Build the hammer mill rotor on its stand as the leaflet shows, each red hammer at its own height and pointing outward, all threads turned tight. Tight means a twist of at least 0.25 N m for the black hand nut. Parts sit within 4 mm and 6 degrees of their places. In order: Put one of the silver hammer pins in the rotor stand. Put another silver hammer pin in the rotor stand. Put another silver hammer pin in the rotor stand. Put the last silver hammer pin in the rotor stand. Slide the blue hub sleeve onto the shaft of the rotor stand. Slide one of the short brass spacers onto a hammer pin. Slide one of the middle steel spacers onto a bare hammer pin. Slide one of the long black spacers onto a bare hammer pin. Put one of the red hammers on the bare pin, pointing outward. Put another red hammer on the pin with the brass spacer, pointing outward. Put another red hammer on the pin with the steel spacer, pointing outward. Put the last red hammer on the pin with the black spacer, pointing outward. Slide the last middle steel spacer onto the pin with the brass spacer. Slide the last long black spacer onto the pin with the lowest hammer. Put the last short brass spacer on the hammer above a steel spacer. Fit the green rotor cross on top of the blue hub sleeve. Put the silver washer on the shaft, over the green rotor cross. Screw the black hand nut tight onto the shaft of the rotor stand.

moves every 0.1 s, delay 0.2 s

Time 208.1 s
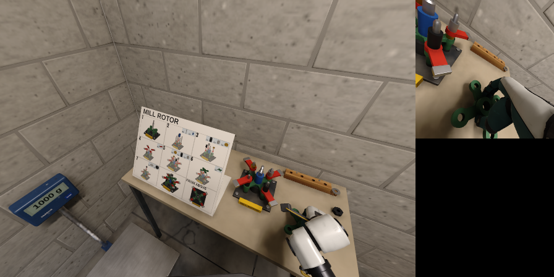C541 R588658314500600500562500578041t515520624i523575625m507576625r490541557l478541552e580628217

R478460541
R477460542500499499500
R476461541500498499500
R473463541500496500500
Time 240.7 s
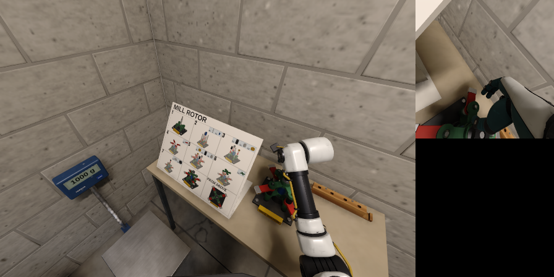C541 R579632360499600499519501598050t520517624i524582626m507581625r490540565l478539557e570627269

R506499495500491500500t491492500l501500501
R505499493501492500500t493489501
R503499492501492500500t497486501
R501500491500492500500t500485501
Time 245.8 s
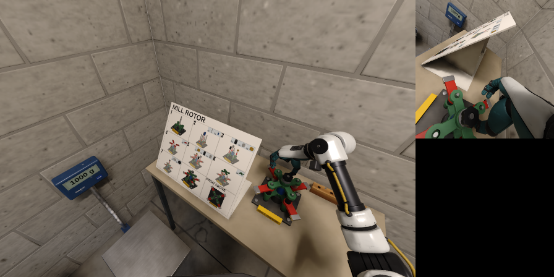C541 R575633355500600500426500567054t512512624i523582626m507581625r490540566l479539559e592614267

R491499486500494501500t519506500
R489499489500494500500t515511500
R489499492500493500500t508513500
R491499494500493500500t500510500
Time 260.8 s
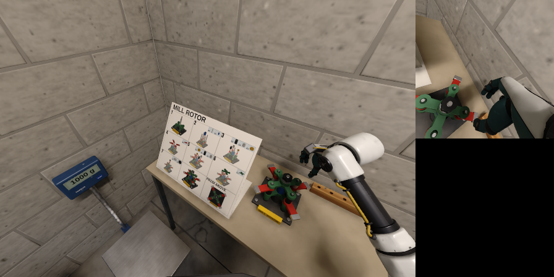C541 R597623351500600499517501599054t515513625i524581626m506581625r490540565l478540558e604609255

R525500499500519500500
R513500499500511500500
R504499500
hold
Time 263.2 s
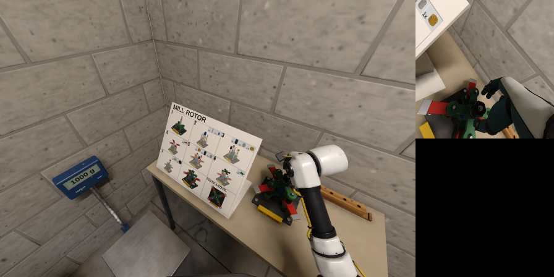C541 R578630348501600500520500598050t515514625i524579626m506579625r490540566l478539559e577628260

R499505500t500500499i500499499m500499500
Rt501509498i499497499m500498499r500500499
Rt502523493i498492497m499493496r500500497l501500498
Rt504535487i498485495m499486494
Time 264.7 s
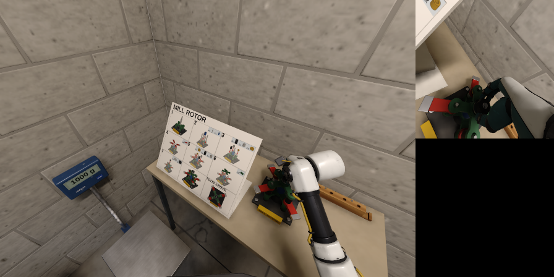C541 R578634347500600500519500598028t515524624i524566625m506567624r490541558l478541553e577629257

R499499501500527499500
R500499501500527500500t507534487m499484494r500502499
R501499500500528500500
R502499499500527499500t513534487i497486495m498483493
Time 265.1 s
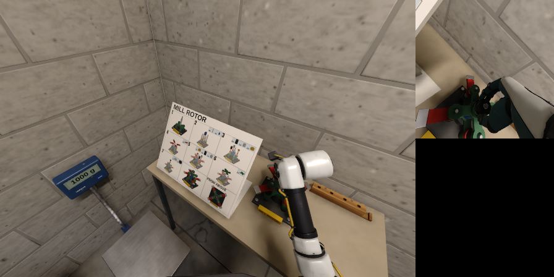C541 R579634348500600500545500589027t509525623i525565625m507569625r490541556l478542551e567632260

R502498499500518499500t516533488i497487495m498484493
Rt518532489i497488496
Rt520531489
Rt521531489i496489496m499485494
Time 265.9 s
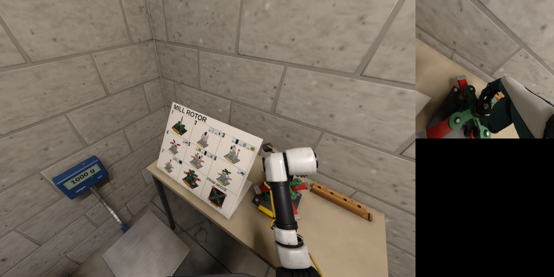C541 R579634348500600501567500574027t507525623i525564624m506568625r490543556l478542551e555632265

R504498499499505499500t499500500i500499500m500499500
R505498499t498498500i500502500m500502500
R503499499500503500500t498497499i500503500m500505500
R500493499t501492499i500511500m500512500r500499502l500499501
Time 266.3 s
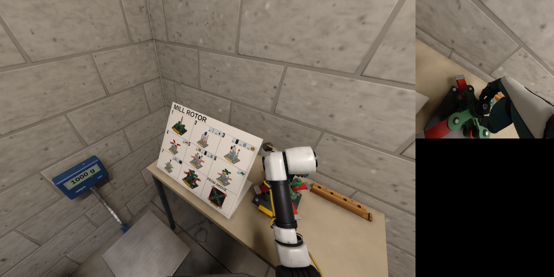C541 R580634347500600500569500572030t508522624i525566625m506568625r490543556l478542551e555632265

R498483499t505489500i499514501m500511501r500497503l501497503
R505474500t506492501r500498506l500499504
R518470501t505497501m501503500r500499504l500499503
R533475503t503501501r500500503l500500506
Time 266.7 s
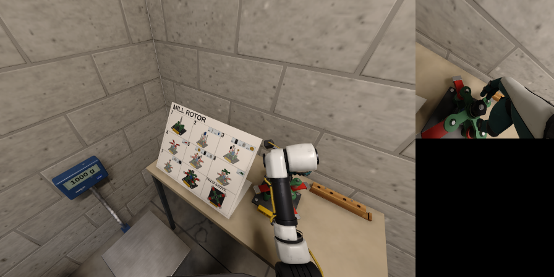C541 R580630347500600500570500571051t510513624i525577625m506579625r490541558l478540553e555631267

R544486503r500500502
R550495503t501501500r500500502
R550500502t501501500r500500502
R542500502r500500502
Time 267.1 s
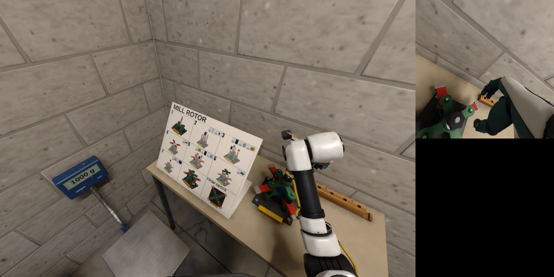C541 R594623349500600499570500571053t514512625i524580626m507581625r490540562l478539559e572626270

R530500502r500500502
R517499502r500500502
R507499501
hold
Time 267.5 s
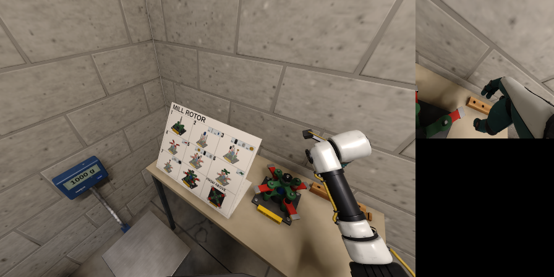C541 R610624350500600499570500571053t515513625i524580626m507581625r490540565l478540559e592617264

hold
R499499499
hold
hold
hold
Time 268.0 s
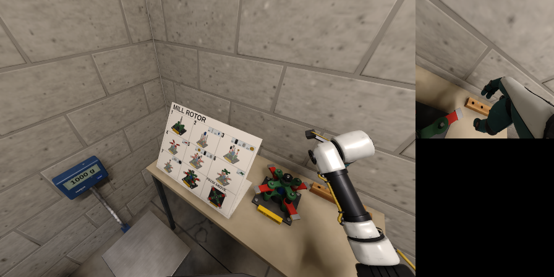C541 R611624350500600500570500571053t515513625i524580626m507581625r490540566l478540559e595615262

hold
hold
hold
hold
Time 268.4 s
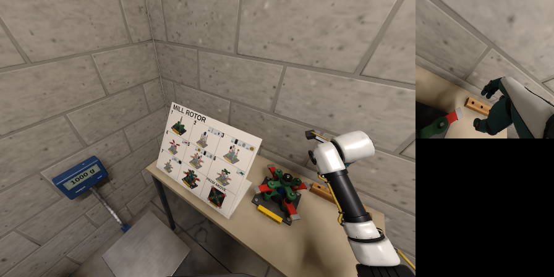C541 R611624350500600500570500571053t515513625i524580626m507581625r490540566l478540559e595616262

hold
hold
hold
hold
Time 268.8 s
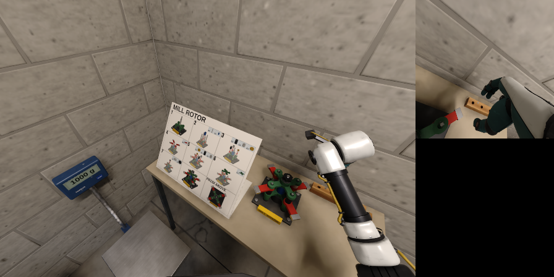C541 R611624350500600500570500571053t515513625i524580626m507581625r490540566l478540559e595616262

done
